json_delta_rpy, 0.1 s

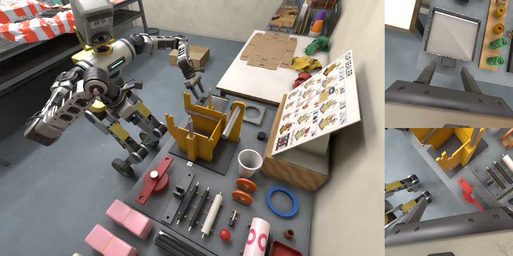R 465 -249 279, 15 33 -93, 90 -43 0, 110. L 454 240 51, 47 1 -88, 3 -100 0, 60. Base. Camera 877 -560 749, -35 57 -74, 87 48 -5

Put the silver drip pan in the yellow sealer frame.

{"right": {"position": {"x": 0.4, "y": 1.2, "z": -0.2}}}
